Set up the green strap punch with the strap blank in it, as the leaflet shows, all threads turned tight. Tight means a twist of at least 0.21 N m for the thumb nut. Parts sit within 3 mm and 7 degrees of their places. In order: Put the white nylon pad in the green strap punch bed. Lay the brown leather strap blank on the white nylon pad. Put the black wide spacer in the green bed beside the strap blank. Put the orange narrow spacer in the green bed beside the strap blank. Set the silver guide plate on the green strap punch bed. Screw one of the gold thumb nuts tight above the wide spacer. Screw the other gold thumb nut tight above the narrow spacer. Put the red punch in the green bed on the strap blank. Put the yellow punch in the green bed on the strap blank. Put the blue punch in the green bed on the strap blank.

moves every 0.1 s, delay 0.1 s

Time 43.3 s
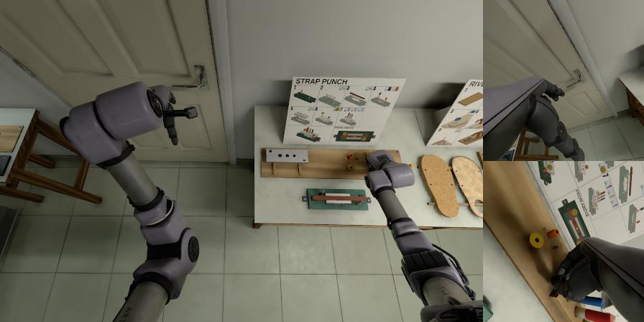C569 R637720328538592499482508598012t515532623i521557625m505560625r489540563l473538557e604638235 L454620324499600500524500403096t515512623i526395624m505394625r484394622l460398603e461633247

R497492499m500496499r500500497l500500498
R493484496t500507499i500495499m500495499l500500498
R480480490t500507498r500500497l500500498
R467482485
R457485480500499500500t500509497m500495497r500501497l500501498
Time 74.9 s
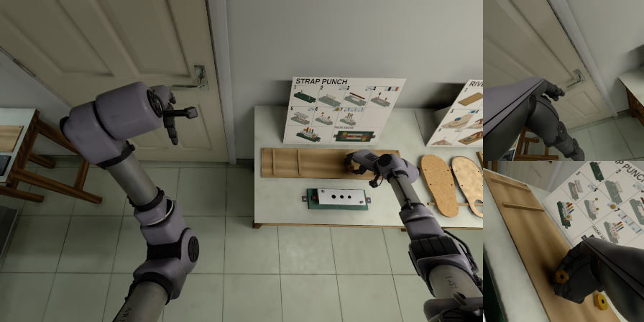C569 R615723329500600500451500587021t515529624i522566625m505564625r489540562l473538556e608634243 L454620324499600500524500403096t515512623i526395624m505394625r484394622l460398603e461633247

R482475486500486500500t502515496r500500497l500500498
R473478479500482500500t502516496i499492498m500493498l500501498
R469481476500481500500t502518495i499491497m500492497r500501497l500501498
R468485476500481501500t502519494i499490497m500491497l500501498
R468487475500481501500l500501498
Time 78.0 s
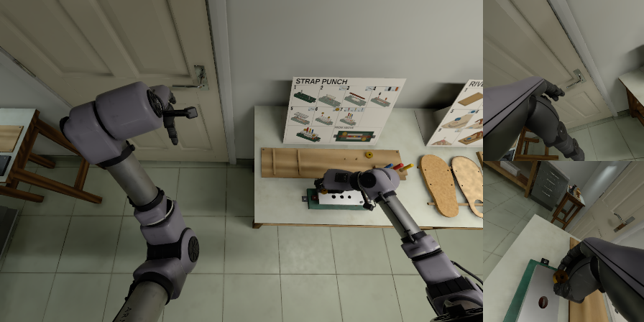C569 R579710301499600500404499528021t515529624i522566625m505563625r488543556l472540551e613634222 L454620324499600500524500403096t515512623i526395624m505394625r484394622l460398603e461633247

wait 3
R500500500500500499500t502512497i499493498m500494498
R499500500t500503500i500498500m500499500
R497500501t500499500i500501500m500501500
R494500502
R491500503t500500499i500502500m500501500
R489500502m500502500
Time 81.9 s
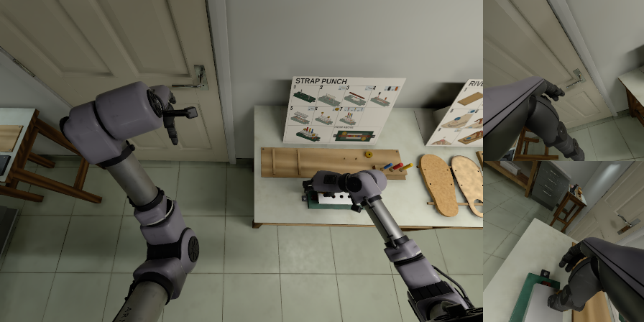C569 R569711300501600500404501528054t518507625i523576625m505576625r489540566l473537559e605639219 L454620324499600500524500403096t515512623i526395624m505394625r484394622l460398603e461633248

R501499524t497513499
R511498523t492511499
R520499513t489503500
R522501499t492496501
R514501487t496494501
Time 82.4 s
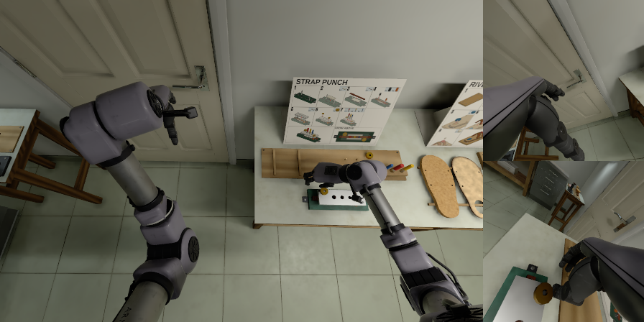C569 R574710307500600500404500528034t514527623i523576625m505576625r489540566l473537559e605640226 L454620324499600500524500403096t515512623i526395624m505394625r484394622l460398603e461633247

R507501480t498491501
R497502478t501490501
R489502480t505493501
R481501489t508499501
R478500500t508505500
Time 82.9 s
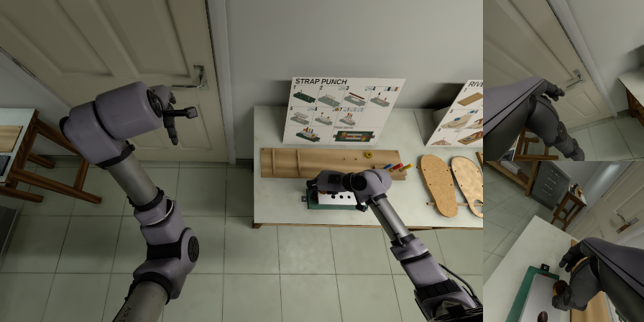C569 R573711300501600500404501527052t511509624i523576625m505576625r489540566l473537559e608638220 L454620324499600500524500403096t515512623i526395624m505394625r484394622l460398603e461633247

R482500512t505509500
R490500520t501512499
R502499524t497512499
R511498523t491509499
R519499514t489500500
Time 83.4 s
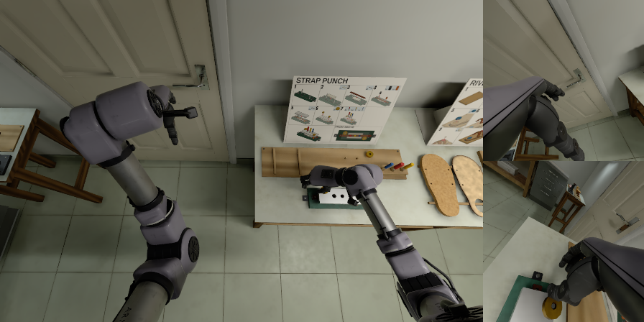C569 R568711306500600500404500529036t523525623i523576625m505576625r489540566l473537559e601642224 L454620324499600500524500403096t515512623i526395624m505394625r484394622l460398603e461633248

R521501499t492495501
R515501489t495494501
R509501486t498492501
R504501486t501491501
R501501489t504493501
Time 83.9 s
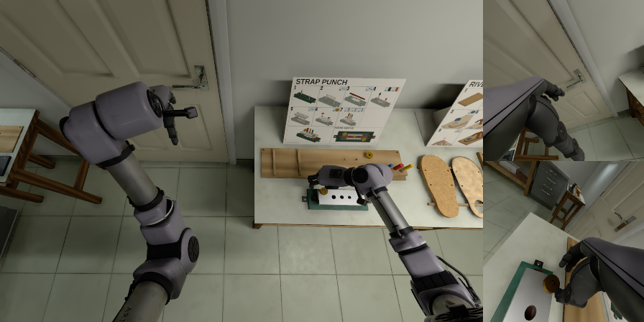C569 R576711305501600500404500528042t509519624i523576625m505576625r489540566l473537559e607638225 L454620324499600500524500403096t515512623i526395624m505394625r484394622l460398603e461633247

R498501493t506496501
R498500498t505500501
Rt504501500
Rt503503500
R498500499t502504500
R493500494t501504500
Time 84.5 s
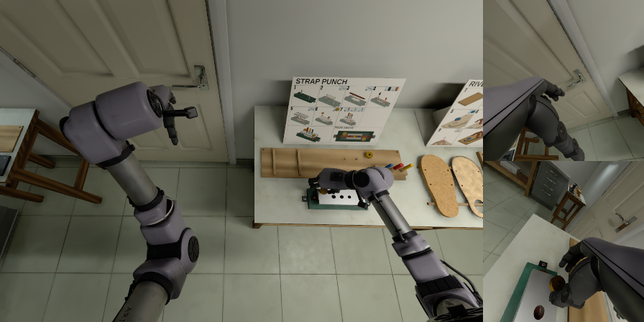C569 R576711302500600500404500528048t516513625i523576625m505576625r489540566l473537559e609637222 L454620324499600500524500403096t515512623i526395624m505394625r484394622l460398603e461633247

R486501489t500505500
R481501492t501507499
R479500502t501509499
R484500514t500510499
R492499521t498509499
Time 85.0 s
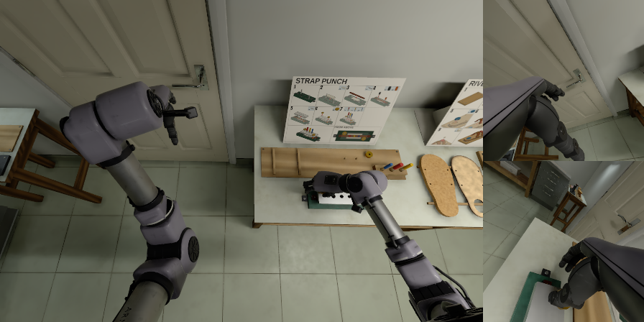C569 R569711300500600500404500528046t519515625i523576625m505576625r489540566l473537559e603641220 L454620324499600500524500403096t515512623i526395624m505394625r484394622l460398603e461633248

R504499523t495506499
R513499519t494500500
R519500509t496497500
R519501498t497494501
R514501488t500495501
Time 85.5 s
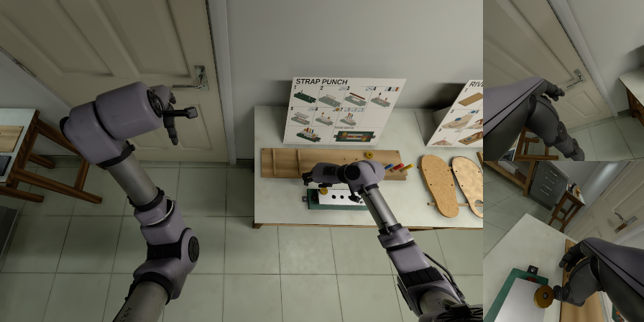C569 R572711308500600500404500528038t513524623i523576625m505576625r489540566l473537559e604640227 L454620324499600500524500403096t515512623i526395624m505394625r484394622l460398603e461633247

R509500481t502493501
R507494483t503495501
R508490488t506498500
R508494495t505500500
R508502498t501501500
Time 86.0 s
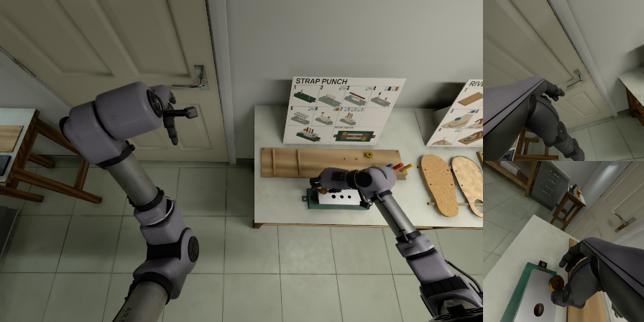C569 R577709302500600500404500528046t514516625i523576625m505576625r489540566l473537559e611635222 L454620324499600500524500403096t515512623i526395624m505394625r484394622l460398603e461633247

R504508498
R502509499t499502500
hold
hold
R500500500
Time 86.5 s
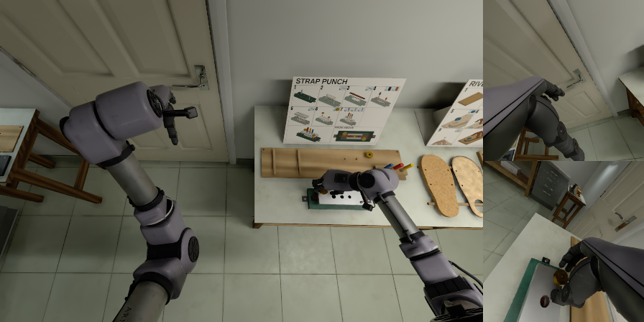C569 R579711301500600500404500528044t515517624i523576625m505576625r489540566l473537559e612635222 L454620324499600500524500403096t515512623i526395624m505394625r484394622l460398603e461633247

hold
Rt500502500i500498500m500498500
Rt500505500i500495500m500495500
Rt500505500m500495500
Rt500505500i500495500m500495500
Rt500504500i500495500m500495500
Rt500504500i500495500m500495500
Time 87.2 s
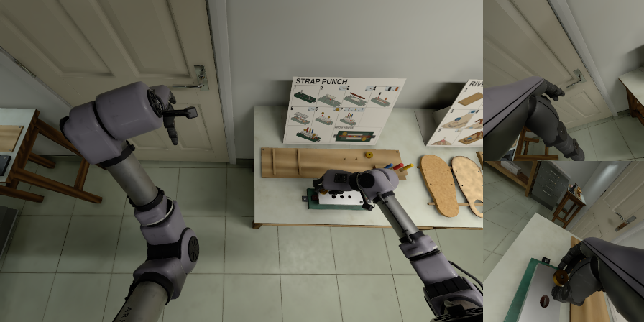C569 R579711301500600500404500528034t515522625i523571625m505571625r489540566l473537559e612635222 L454620324499600500524500403096t515512623i526395624m505394625r484394622l460398603e461633247

Rt500504500i500495500m500495500
Rt500505500i500500499m500495500
Rt500505500i500501500m500500499
Rt500506498i500495499m500497498
Rt501516495i499488498m500491497r500500498l500500498
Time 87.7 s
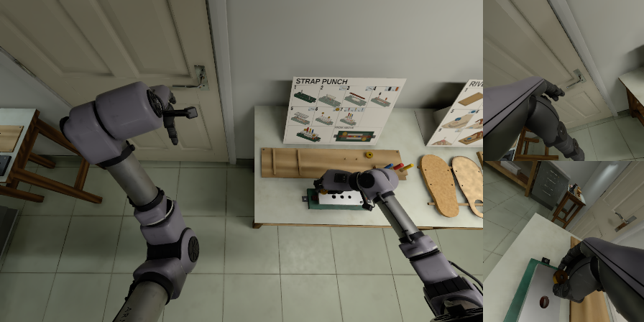C569 R579711301500600500404500528025t515528625i522569625m505567625r489540566l473537559e612635222 L454620324499600500524500403096t515512623i526395624m505394625r484394622l460398603e461633247

Rt502521492i499485496m500487495r500500497
R500500500500501500500t503525491i499485495m500486495l500500497
R500499500500507500500r500500497
R500499500500513500500t503526490i499485495r500500497l500500498
R501499499500519500500t503527490l500500498
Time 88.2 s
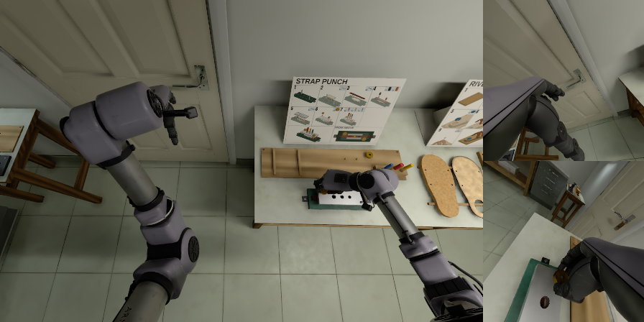C569 R579711301500600500405500531021t515529624i522566625m505564625r489540563l473537556e612635221 L454620324499600500524500403096t515512623i526395624m505394625r484394622l460398603e461633247

R501499500500522500500t504529489i499484495m500486494r500500497l500500498
R500499500500523500500t505530487i499482494m500485493l500501498
R500499500500523500500t505534485i498481493m500483492r500501497l500501498
R500499500501522500500i498480493l500501498
R500499500501522499500t506534485r500501498l500501498
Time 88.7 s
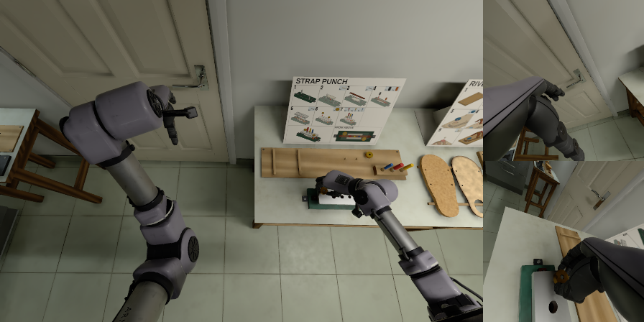C569 R579711301500600499426500567020t514530624i522566625m505564625r488541558l473538553e610635211 L454620324499600500524500403096t515512623i526395624m505394625r484394622l460398603e461633247

R500499500500522499500r500501499
R500499500500521500500
R500499500500522500500r500502499l500501499
R500499500500522500500
R499499500500521500500
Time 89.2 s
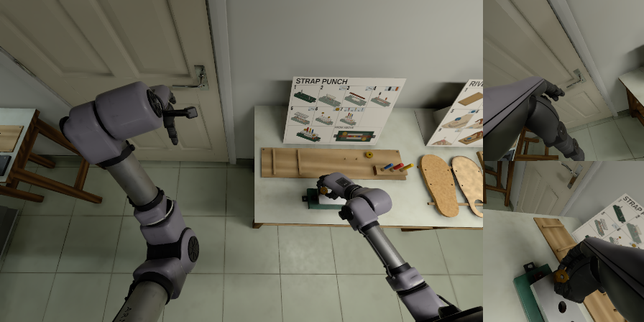C569 R579711301500600499458501591020t514530624i522566625m505564625r488543556l472540551e602640203 L454620324499600500524500403096t515512623i526395624m505394625r484394622l460398603e461633247

R499499500500522499500
R499499500500522499500
R499499500500521500500
R500499500500521500500
R499499501500522500500
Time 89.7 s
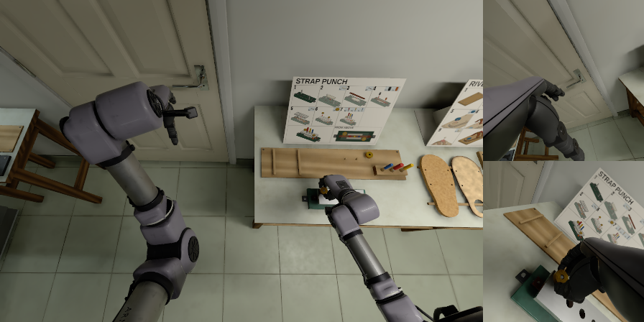C569 R579711301500600499495501600020t514530624i522566625m505564625r488543556l472540551e590644198 L454620324499600500524500403096t515512623i526395624m505394625r484394622l460398603e461633247

R499499501500522499500
R499499501500522499500
R499499501500522500500
R500499501500522500500
R500499501500521500500t508534484
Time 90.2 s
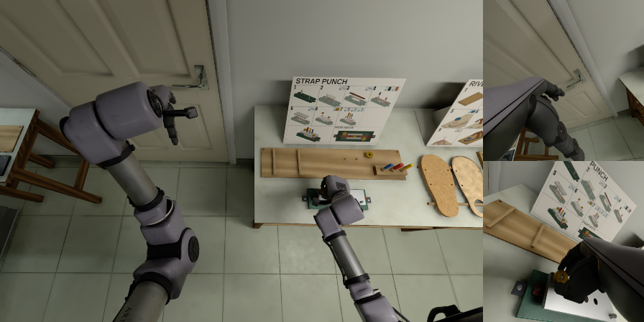C569 R579711301500600500534500594020t514530624i522566625m505564625r488543556l472540551e579647199 L454620324499600500524500403096t515512623i526395624m505394625r484394622l460398603e461633247

R499499501500522500500
R499499501500522500500
R499499501499522500500
R499499502499522500500
R499499502500522500500
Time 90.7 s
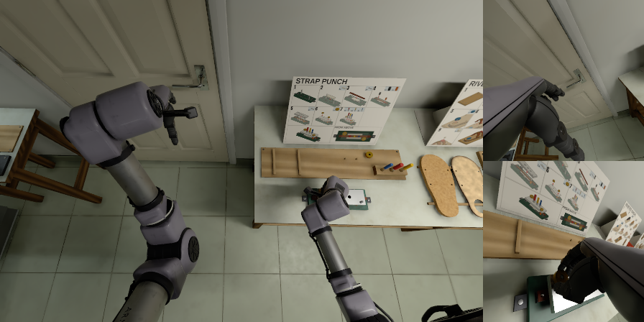C569 R579711301500600500567501574020t515530624i522566625m505563625r488543556l472540551e570650203 L454620324499600500524500403096t515512623i526395624m505394625r484394622l460398603e461633247

R499499502500522500500
R499499502500522500500
R500499502499522500500
R500499502499522500500
R500499502499522500500
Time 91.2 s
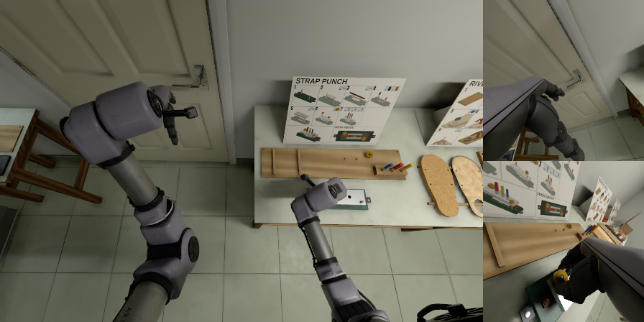C569 R579711301500600500590500543020t513530624i522565625m505563625r488543556l472540551e563652210 L454620324499600500524500403096t515512623i526395624m505394625r484394622l460398603e461633247

R500499501500521500500
R500499501500514500500t510535484
hold
hold
hold
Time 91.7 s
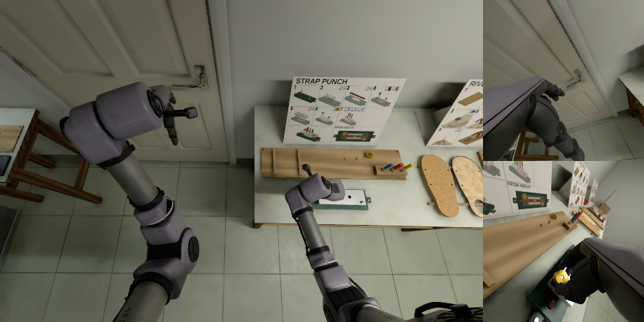C569 R579711301500600500598500521020t512530624i522565625m505564625r488543556l472540551e561652215 L454620324499600500524500403096t515512623i526395624m505394625r484394622l460398603e461633247

Rt506519494i499490497m500492496
Rt499500500i500499500m500499500
R500499501t500499500i500501500m500501500
hold
Rt501500500i500501500m500501500
Ri500501500
Rt501496500i500505500m500504500
Rt503491500i501508500m500509500r500498504l500499504
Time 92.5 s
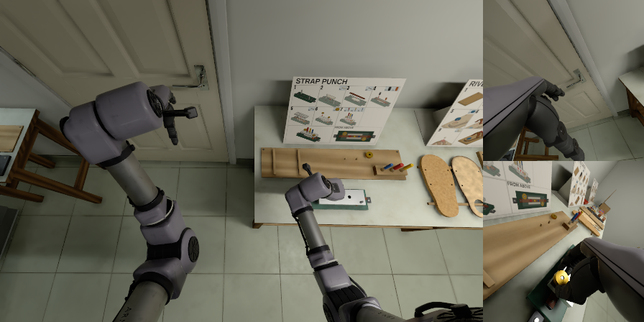C569 R579711301500600500598500521025t511527624i522567625m505566625r488543556l472540551e561652215 L454620324499600500524500403096t515512623i526395624m505394625r484394622l460398603e461633247

Rt504491500m500509500r500497506
Rt503496500m500505500r500498507l500499504
Rm500501500r500499506l500499505
Rr500499504
Ri500499500l500499503
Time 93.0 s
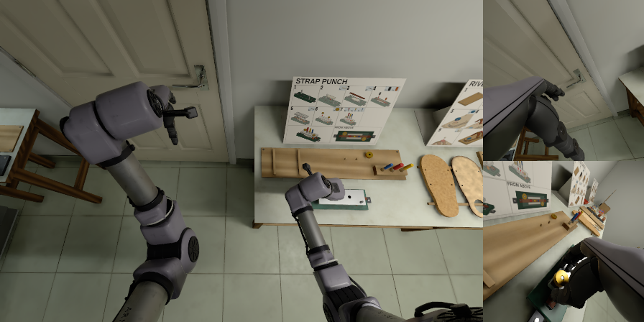C569 R579711301500600500598500521041t515519624i523575625m505575625r489540564l473538557e561652215 L454620324499600500524500403096t515512623i526395624m505394625r484394622l460398603e461633247

Rr500500501
R500500500500497500500r500500501l500500501
R500500500500491500500
R500500500500482500500
R500500499500473500500
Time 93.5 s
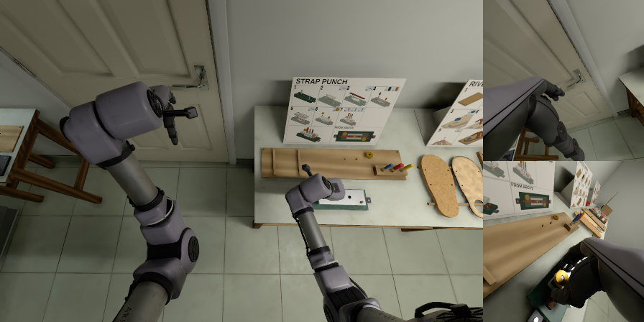C569 R579711301500600500596500529041t515519624i523574625m505575625r489540566l473538559e562652212 L454620324499600500524500403096t515512623i526395624m505394625r484394622l460398603e461633247

R500500499500466500500
R501500499500464500500
R501499500500464500500
R500499500501464500500
R500500500501464501500
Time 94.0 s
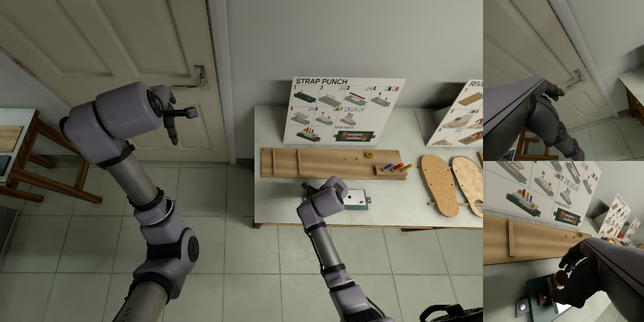C569 R579711301501600499562500578041t515519624i523574625m505575625r489540566l473538559e573649201 L454620324499600500524500403096t515512623i526395624m505394625r484394622l460398603e461633247

R500500499500464501500
R501499500500464501500
R501499500501465501500
R501499500501471500500
R501499500500485500500
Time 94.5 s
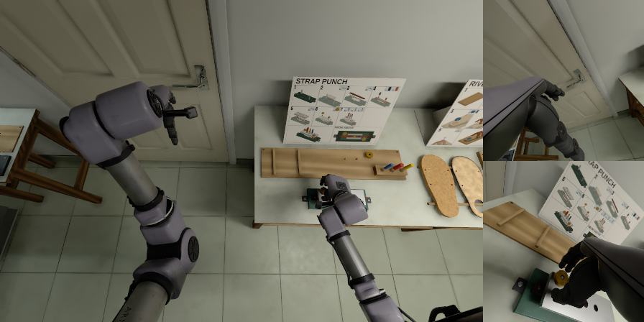C569 R579711301501600499509501600041t515519624i523574625m505575625r489540566l473538559e587645198 L454620324499600500524500403096t515512623i526395624m505394625r484394622l460398603e461633247

R499500500500496501500
hold
hold
Rt500503500i500496500m500496500
Rt500504500i500495500m500495500
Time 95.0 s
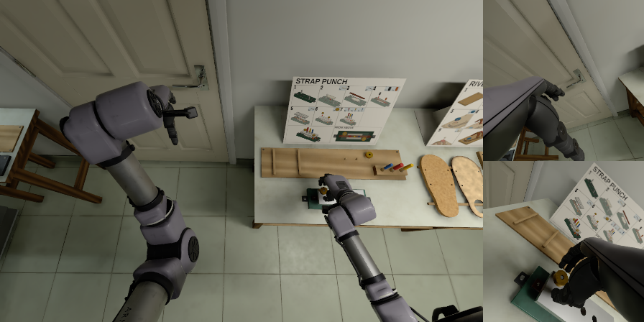C569 R579711301500600500496500600039t515520624i523573625m505574625r489540566l473538559e591644198 L454620324499600500524500403096t515512623i526395624m505394625r484394622l460398603e461633247

Rt500504500i500495500m500495500
Rt500504500i500495500m500495500
Rt500503500i500495500m500495500
Rt500503500i500495500m500495500
Rt500503500i499495500m500495500
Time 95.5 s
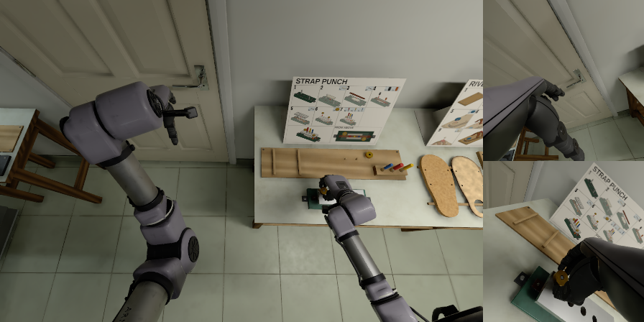C569 R579711301500600500496500600026t515525624i522566626m505566626r489540566l473538559e591644198 L454620324499600500524500403096t515512623i526395624m505394625r484394622l460398603e461633247

Rt500504500i500500499m500494500
Rt500507499i500495499m500496499
Rt502521494i499489496m500491495r500500498l500500498
Rt503526491i499485496m500488494r500500497
Rm500488494r500500497l500500497
R500500500500504500500t502526491i499484495m500486494r500500497
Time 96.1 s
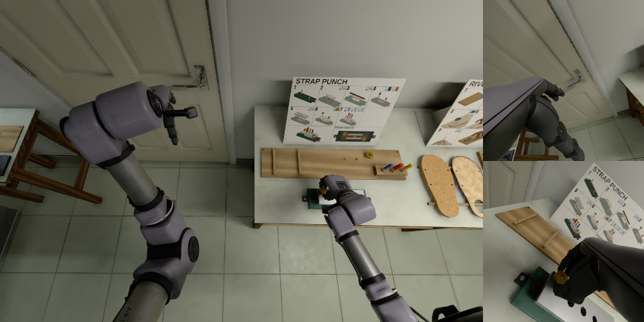C569 R579711301500600500496500600021t515528624i522564625m505564625r489540564l473538558e591644198 L454620324499600500524500403096t515512623i526395624m505394625r484394622l460398603e461633247

R501500500500510500500t502526491r500500497l500500498
R501500500500516500500t502527490r500500497l500500498
R501500499500520500500
R501500499499522500500t505530489i499484495m500484493r500501497l500501498
R501500499499522499500t507533487i499483494m500482492l500501498
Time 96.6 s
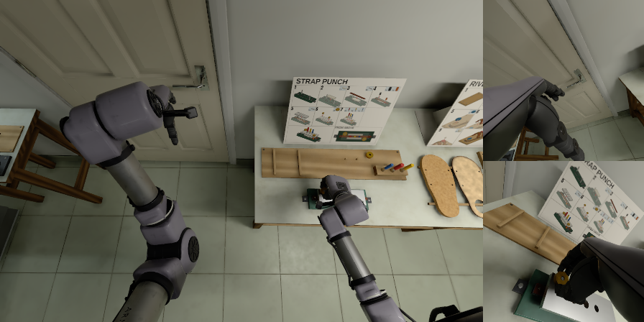C569 R578711301499600500524500597020t511528624i522562625m505564626r489540559l473538554e583646198 L454620324499600500524500403096t515512623i526395624m505394625r484394622l460398603e461633247

R502500499499522499500t509535485i499482493m500480490r500501498l500501498
R502501499500522499500t510536484r500501498l500501498
R502501498500519499500m500479490l500501498
R503500498499514499500
R503500498499510500500t511535485r500501499l500501499
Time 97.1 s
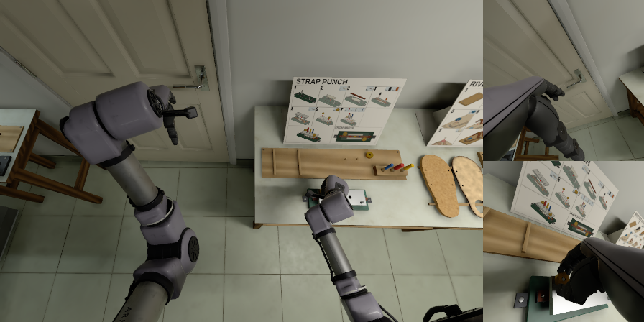C569 R578711302500600500554500584019t511528624i522561625m505565626r488542556l472540551e574649200 L454620324499600500524500403096t515512623i526395624m505394625r484394622l460398603e461633247

R501500499500497500500
hold
Rt511536484i499484494
hold
R501500499500501500500
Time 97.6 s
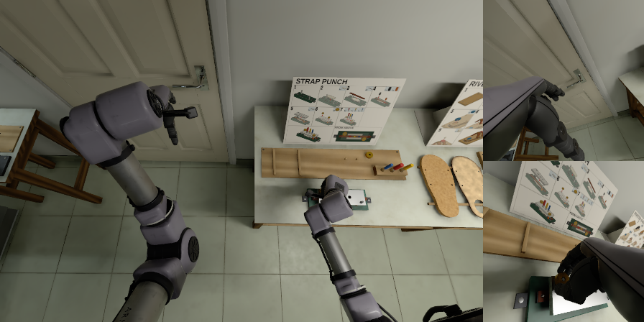C569 R578711302500600501551500586019t513528624i522561625m505564626r488543555l472541551e574649200 L454620324499600500524500403096t515512623i526395624m505394625r484394622l460398603e461633247

R501500499500503500500
R502500497499509499500
R503500497499515499500
R503500497499518500500
R503500497499516500500
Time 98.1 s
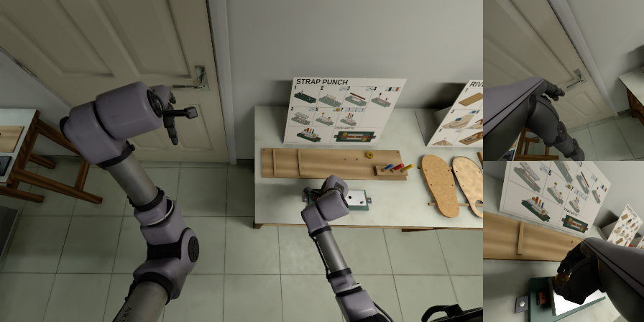C569 R578711302500600501565500576019t513529624i522561625m505565626r488543555l472541551e571650202 L454620324499600500524500403096t515512623i526395624m505394625r484394622l460398603e461633247

R503500496499510499500t511535484m500478489
R503500496
hold
hold
R501500499500500500500
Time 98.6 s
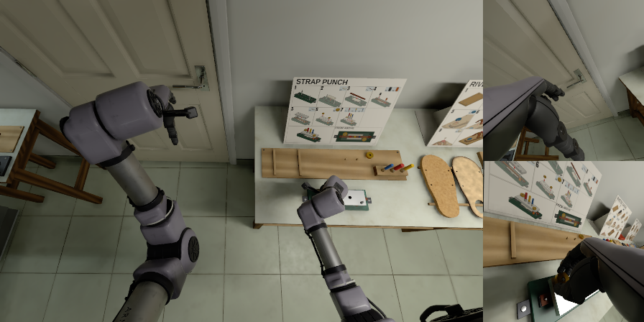C569 R578711302500600501570500571020t514528624i522561625m505565626r488543555l472541551e569650203 L454620324499600500524500403096t515512623i526395624m505394625r484394622l460398603e461633247

hold
hold
hold
R501500500500500500500
hold
hold
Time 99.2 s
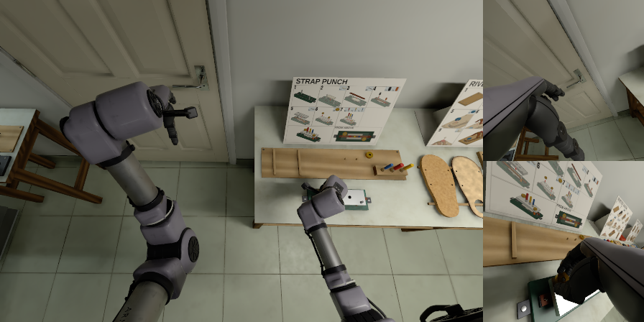C569 R578711302500600501569499572019t514528624i522560625m505565626r488543555l472541551e569650203 L454620324499600500524500403096t515512623i526395624m505394625r484394622l460398603e461633247

hold
R500500500500500500500
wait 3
Rt509535485i499486494m500479490
R501500499500502500500t505517495i499493498m500490496
R503500497499504500500t500499500i500500501m500499500
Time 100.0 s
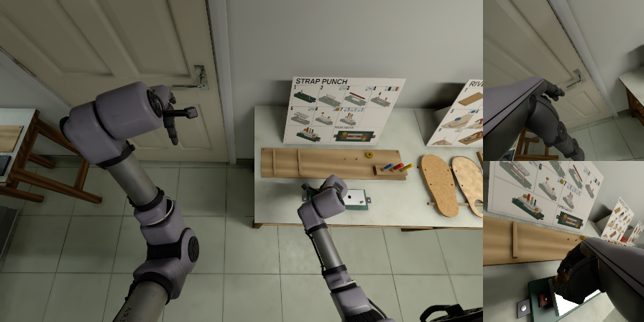C569 R578711302500600501568499573020t515528624i522560625m505565626r488543555l472541551e569650203 L454620324499600500524500403096t515512623i526395624m505394625r484394622l460398603e461633247

R503500496499504500500i500501500m500501500
R503500496499503499500
R502501496t501500499i500500499m500500499
Ri500500499m500501499
Rt500496499i500504499m500505499r500500501l500500501
